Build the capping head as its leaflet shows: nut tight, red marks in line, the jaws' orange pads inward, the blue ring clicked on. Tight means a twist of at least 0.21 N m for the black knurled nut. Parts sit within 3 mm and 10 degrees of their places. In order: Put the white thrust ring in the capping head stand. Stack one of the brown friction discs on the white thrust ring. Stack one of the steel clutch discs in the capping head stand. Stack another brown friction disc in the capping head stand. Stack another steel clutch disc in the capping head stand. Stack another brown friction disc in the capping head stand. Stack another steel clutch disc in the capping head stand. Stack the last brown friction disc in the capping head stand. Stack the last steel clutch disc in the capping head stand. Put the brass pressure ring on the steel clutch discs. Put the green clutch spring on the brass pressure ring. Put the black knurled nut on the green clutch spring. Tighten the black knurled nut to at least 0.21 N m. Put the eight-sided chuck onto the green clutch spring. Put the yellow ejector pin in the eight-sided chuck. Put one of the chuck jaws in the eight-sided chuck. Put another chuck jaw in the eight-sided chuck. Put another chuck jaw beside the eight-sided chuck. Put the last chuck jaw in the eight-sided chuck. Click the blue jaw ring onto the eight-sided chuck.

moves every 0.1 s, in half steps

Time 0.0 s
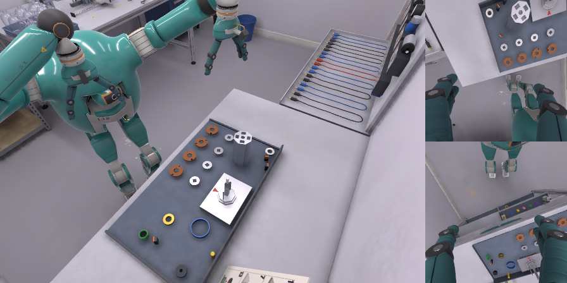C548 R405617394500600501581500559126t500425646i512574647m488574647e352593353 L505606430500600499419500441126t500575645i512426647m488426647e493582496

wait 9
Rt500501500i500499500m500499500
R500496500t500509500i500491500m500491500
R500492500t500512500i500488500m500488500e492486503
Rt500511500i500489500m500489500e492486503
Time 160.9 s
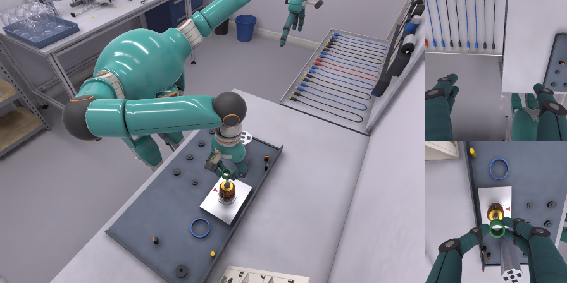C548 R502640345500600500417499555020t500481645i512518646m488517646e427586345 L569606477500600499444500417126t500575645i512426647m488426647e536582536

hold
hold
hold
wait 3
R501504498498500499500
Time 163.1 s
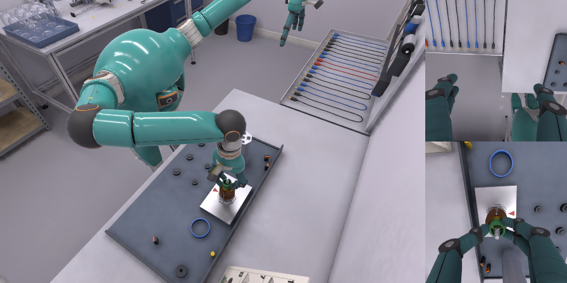C548 R502653344499600499417500556020t500481645i512518646m488518646e428590344 L569606477500600499444500417126t500575645i512426647m488426647e536582536

Rt500498500i500502500m500501500
Rt500497500i500503500m500503500
Rt500496500i500504500m500504500
hold
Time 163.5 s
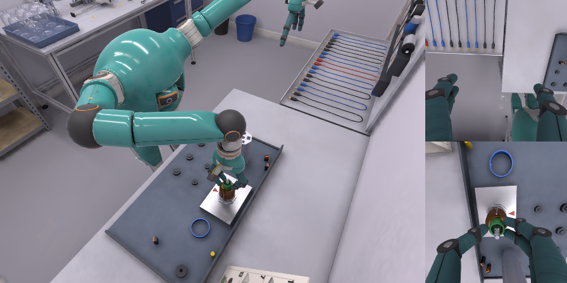C548 R502653344499600499417500556026t500478645i512521647m488520646e428590344 L569606477500600499444500417126t500575645i512426647m488426647e536582536

Ri500504500m500503500
Rt500499500m500503500
Rt500499500
Rt500499500
hold
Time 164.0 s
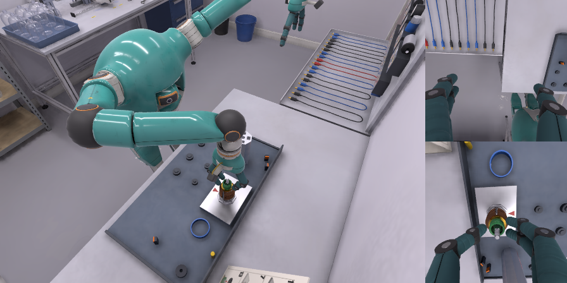C548 R502653344499600499417500556032t500475645i512525647m488524647e428590344 L569606477500600499444500417126t500575645i512426647m488426647e536582536

hold
R498486499t500495500i500504500m500505500
R496470495
R487454477500498500500
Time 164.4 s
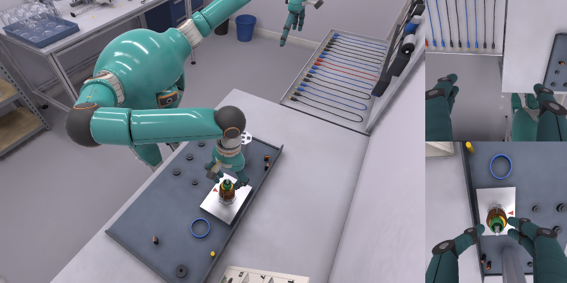C548 R502648343499600499417500555040t500471645i512528647m488528647e427589344 L569606477500600499444500417126t500575645i512426647m488426647e536582536

R473448457500496500500
R458462433500494500500e463490494
R446484418500494500500
R442496409500494500500
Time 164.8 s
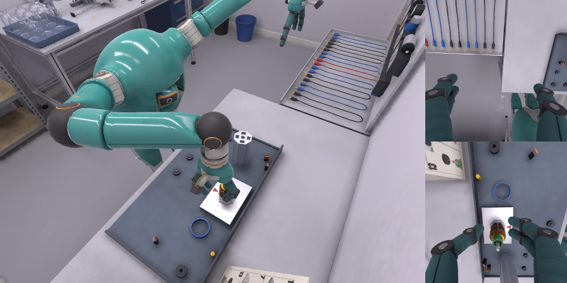C548 R492642328500600499415500552041t500470645i512528647m488529647e420588342 L569606478500600499444499417126t500575645i512426647m488426647e536582536

R441502406500492500500
R443502410500492500500
R442506409499492502500
R444518412499492502500
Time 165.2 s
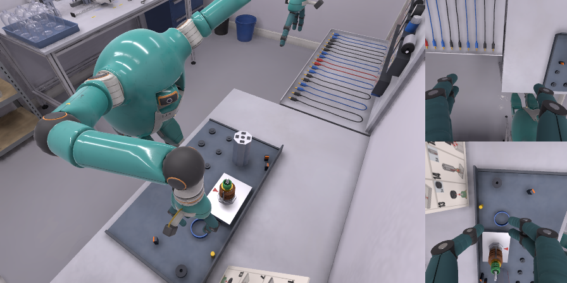C548 R479643308499600500411500546042t500470645i512528647m488529647e412592339 L568606477500600499444499417126t500575645i512426647m488426647e536582536

R447534416498494499500
R455556427498494499500e484520492
R464576443500494500500
R478586464500494500500
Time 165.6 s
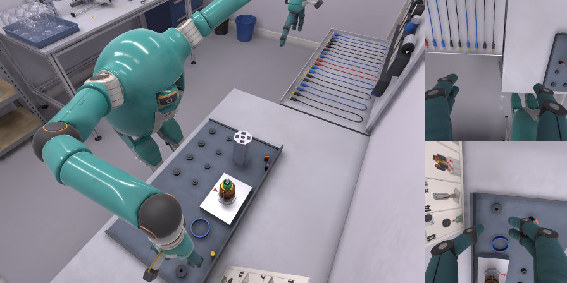C548 R470656294500600500409500542042t500470645i512528647m488529647e410597337 L568606477500600499444500417126t500575645i512426647m488426647e536582536

R489584478500496500500
R496564491498496499500
R499540497
R500518500
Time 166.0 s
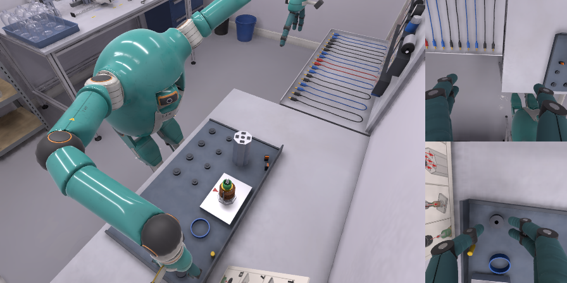C548 R469669292500600500408500540042t500470645i512529647m488529647e409602336 L569606477500600499444500417126t500575645i512426647m488426647e536582536

hold
hold
R500500500
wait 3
R501506503
R501514503502500501500
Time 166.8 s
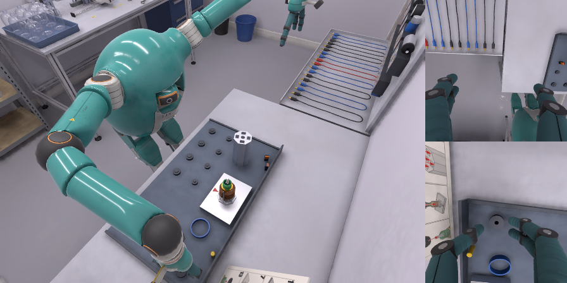C548 R469670292500600500408500540042t500470645i512529647m488529647e409602336 L569606477500600499444500417126t500575645i512426647m488426647e536582536

R502524501
R502530501
R500526500
R500518500
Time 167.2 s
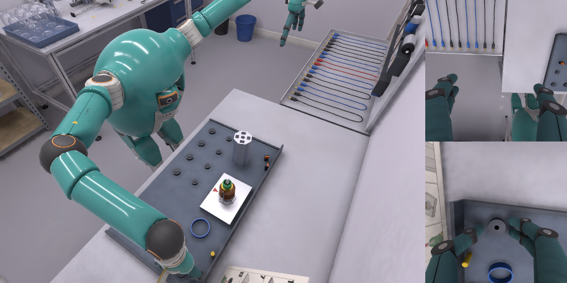C548 R470675292500600500408500540042t500470645i512528647m488529647e410604335 L569606477500600499444500417126t500575645i512426647m488426647e536582536

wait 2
R500502500i500501500
hold
Rt500503500i500496500m500496500
Rt500511500i500488500m500488500
Rt500511500
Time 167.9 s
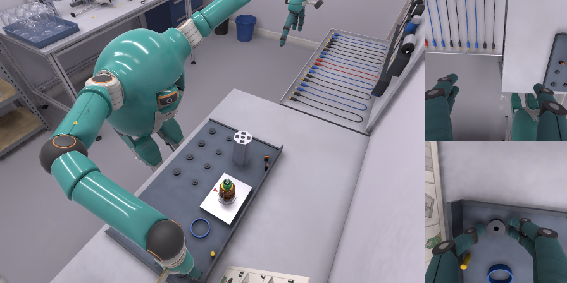C548 R469676292500600500408499540036t500474645i512527647m488526647e410605335 L568606478500600499444500417126t500575645i512426647m488426647e536582536

Rt500501500i500498500m500499500
Rt500504499i500495499m500497499
Rt500509496i500492497m500493497
Rt500513496i500489497m500490497
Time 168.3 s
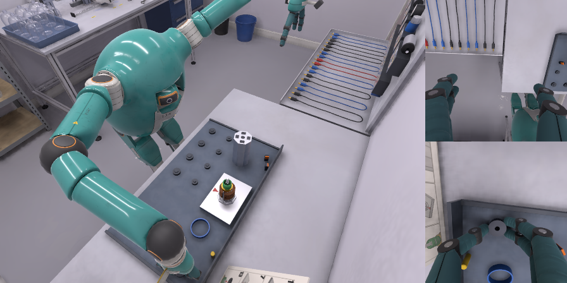C548 R469676292500600500408500540024t500480644i512521646m488520646e410605335 L569606478500600499444500417126t500575645i512426647m488426647e536582536

Rt500511496
Ri500490497m500491497
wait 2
R500488500
R500474500500496500500
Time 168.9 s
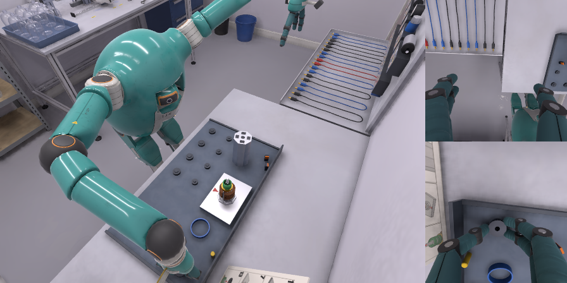C548 R470674292500600500408500540023t500480644i512520646m488520646e409605335 L569606477500600499444500417126t500575645i512426647m488426647e536582536

R502450501500476500500
R503428504500452500500
R506418510500430500500e500470509
R510422516499416502500e504470509
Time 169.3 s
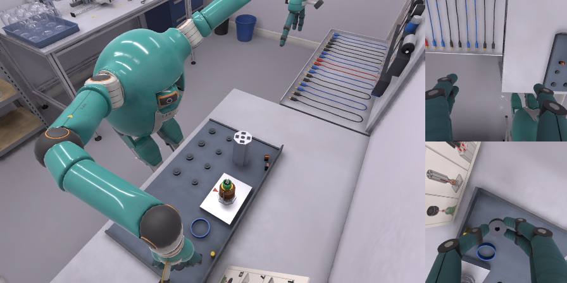C548 R470659294500600500400500500023t500480644i512520646m488520646e409600336 L568606477500600499444500417126t500575645i512426647m488426647e536582536

R515432524499410502500e505478507
R519440528500410500500e506484505
R523450534500410500500e508482506
R526458541499410502500
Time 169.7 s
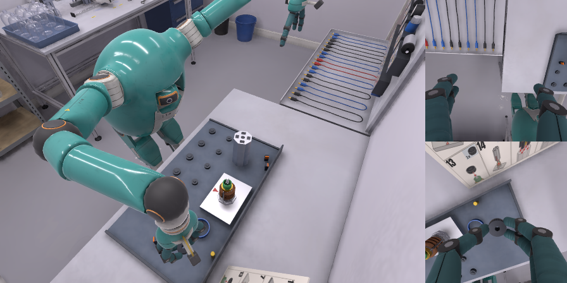C548 R475646300500600500423500437023t500480644i512520646m488520646e410596338 L569606477500600499444500417126t500575645i512426647m488426647e536582536

R528466546499410502500
R530474547500410500500
R531482548500410500500
R532488551500410500500
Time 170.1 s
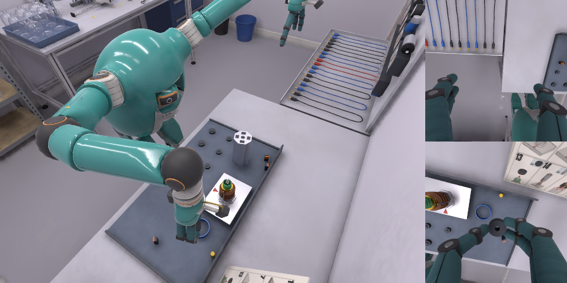C548 R481641311500600499480499402023t500480644i512520646m488520646e412594339 L568606477500600499444500417126t500575645i512426647m488426647e536582536

R532494551500410500500
R532496551500410500500e516494504
R535498554500410500500e520492506
R536498557500412500500
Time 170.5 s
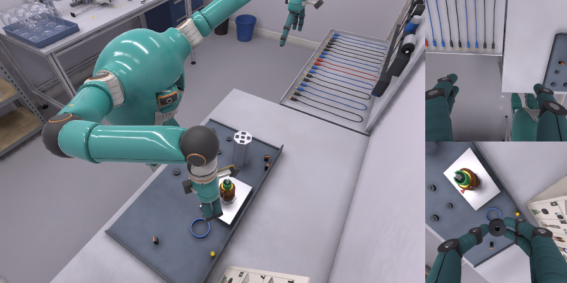C548 R489641322500600500546500411023t500480644i512520646m488520646e416593339 L569606477500600499444500417126t500575645i512426647m488426647e536582536

R537502560500410500500
R540500562500412500500
R542500562500416500500
R540500562500424500500e536498510
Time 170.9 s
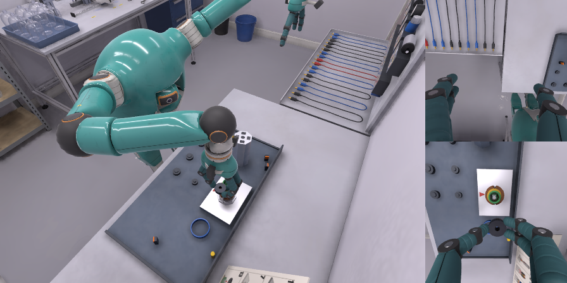C548 R497641336500600500590500457023t500480644i512520646m488520646e422594341 L569606477500600499444500417126t500575645i512426647m488426647e536582536

R530500547500446500500e527494509
R518498530500470500500
R509498514500486500500
R503500504
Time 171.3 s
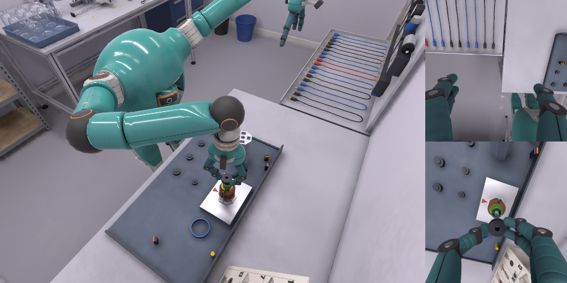C548 R501641342500600500597500477023t500480644i512520646m488520646e427593342 L569606477500600499444500417126t500575645i512426647m488426647e536582536

hold
hold
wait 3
R501502507502500501500
R502506514
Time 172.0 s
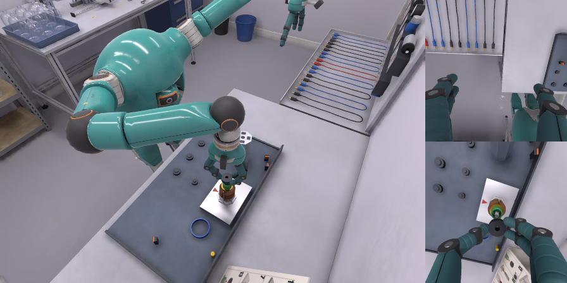C548 R501641343500600501597500477023t500480644i512520646m488520646e427593342 L569606477500600499444500417126t500575645i512426647m488426647e536582536

R504508518
R505510516
R502510510
R499508502
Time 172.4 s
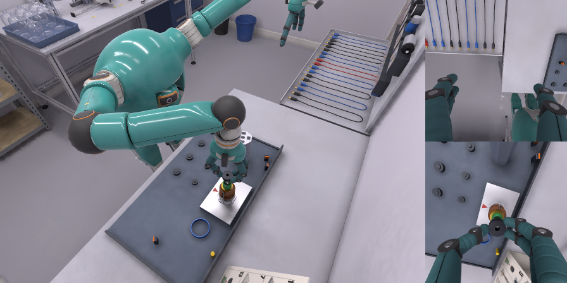C548 R502643345500600501597500477023t500480644i512520646m488520646e427593342 L569606477500600499444500417126t500575645i512426647m488426647e536582536

R500508500
R500508500
R500510500
R500512500
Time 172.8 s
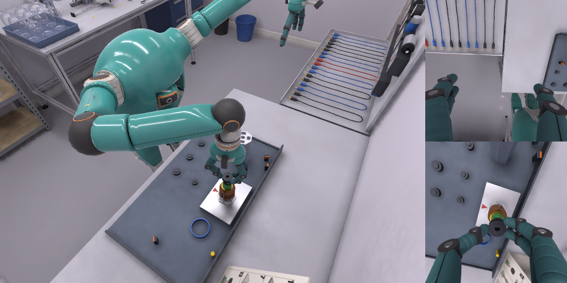C548 R502645345500600501597500477023t500480644i512520646m488520646e427594342 L569606477500600499444500417126t500575645i512426647m488426647e536582536

R500516500
R500514500
hold
R500502500
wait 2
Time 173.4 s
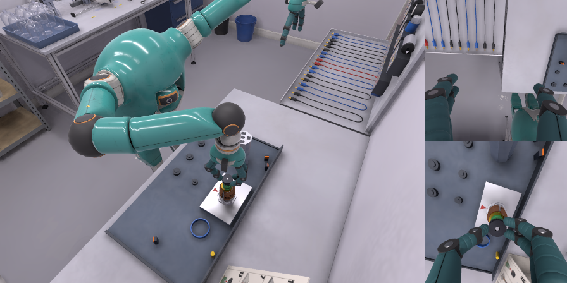C548 R502648345500600501597500477023t500480644i512520646m488520646e427595341 L569606477500600499444500417126t500575645i512426647m488426647e536582536

R499502502
R499504502
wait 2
R499504502502548501500t500512496i500489497m500490498
R499504502503596499500t500513495i500488496m500489497e496488503
R499504502503614499500
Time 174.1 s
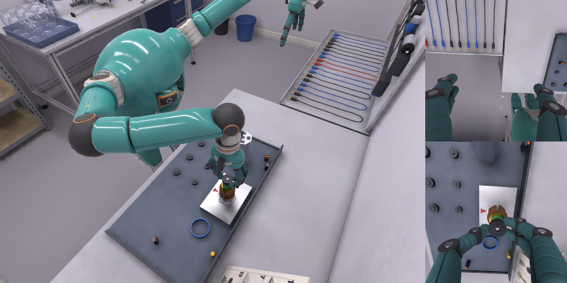C548 R502648345500600501584500446023t500480644i512520646m488520646e427594342 L569606477500600499444500417126t500575645i512426647m488426647e536582536

R501504503502616501500
R502504501502616501500
R502504501502618501500e500490504
R502504501500616500500
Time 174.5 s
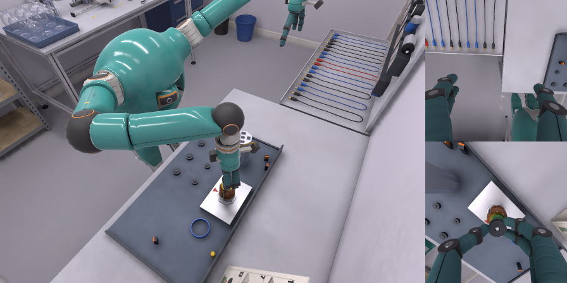C548 R502648346501600501513501401022t500481644i512520646m488520646e427592342 L569606477500600499444500417126t500575645i512426647m488426647e536582536

R502504501500616500500
R500504500503616499500e500488504
R500504500503616499500
R501504498502616501500
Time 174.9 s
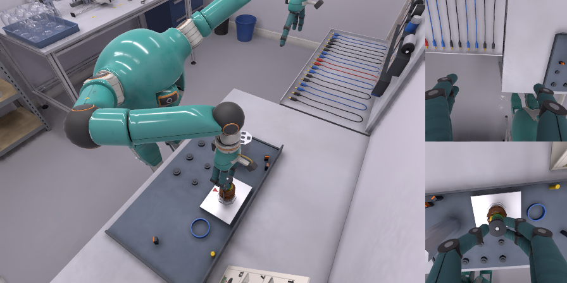C548 R503648346501600500432500426022t500480644i512520646m488520646e427590343 L569606477500600499444500417126t500575645i512426647m488426647e536582536

R501504498502616501500e501486507
R501504498500616500500
R501504498500618500500
R498504499503616499500
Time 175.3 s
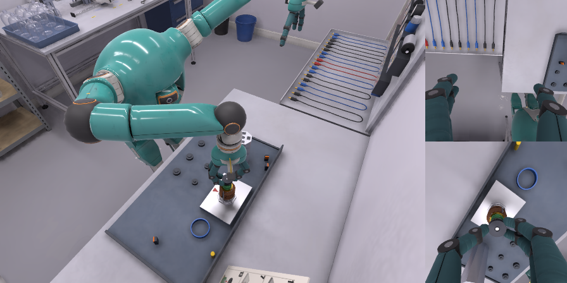C548 R503648345500600499400500504022t500480644i512520646m488520646e428587345 L568606478500600499444500417126t500575645i512426647m488426647e536582536

R498504499503616499500e501486507
R498504499502616501500
R498504499500616500500
R498504499500618500500e503486508
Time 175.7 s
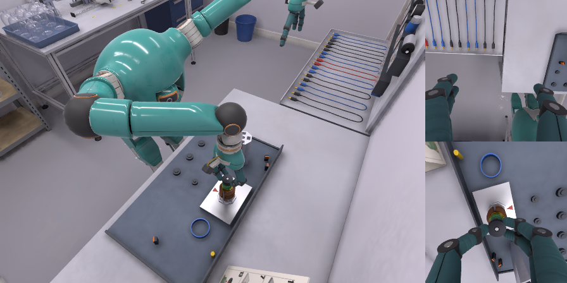C548 R503648345500600499438500579022t500480644i512519646m488519646e428585346 L569606478500600499444500417126t500575645i512426647m488426647e536582536

R498504499502616501500
R498504499502616501500
R498504499502616501500e502484510
R497504501500616500500
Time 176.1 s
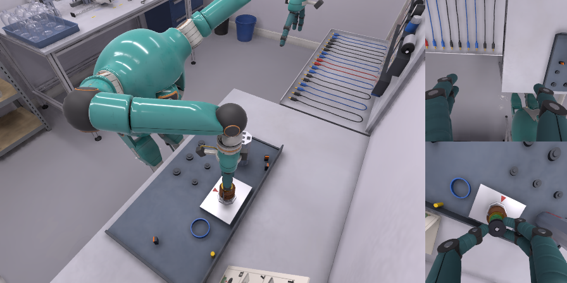C548 R502648345499600500521500598022t500480644i512519646m488519646e429581348 L569606477500600499444500417126t500575645i512426647m488426647e536582536

R497504501500616500500
R497504501502618501500
R497504501502608501500e501482512
R497504501500568500500
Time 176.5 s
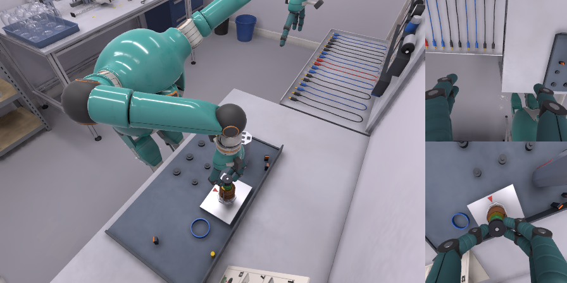C548 R502648345499600501587500550022t500480644i512519646m488519646e429578350 L569606477500600499444500417126t500575645i512426647m488426647e536582536

R497504501500526500500
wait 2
Rt500507498i500495499m500495499
R497506501t500499500i500499500m500499500
Rt500498500i500501500m500501500
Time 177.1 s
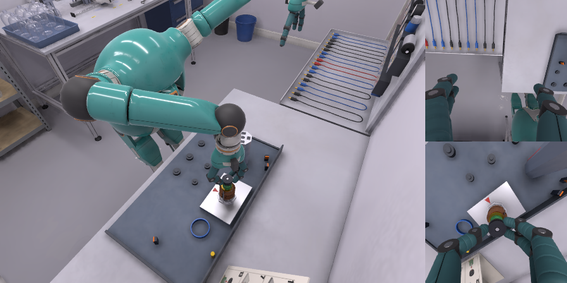C548 R502648345500600501592500539024t500479644i512520646m488520646e428577351 L569606478500600499444500417126t500575645i512426647m488426647e536582536

Rt500497500i500502500m500502500
Ri500502500m500502500
hold
hold
hold
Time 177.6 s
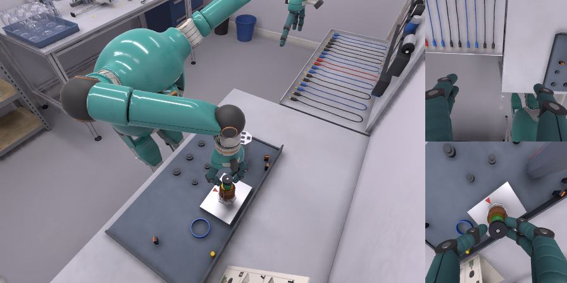C548 R502649345499600501592500539029t500477644i512522646m488523646e428577351 L568606477500600499444500417126t500575645i512426647m488426647e536582536

R501500498500474500500
R503500499500428500500m500500499
R503500499500398500500
R501500498498388499500
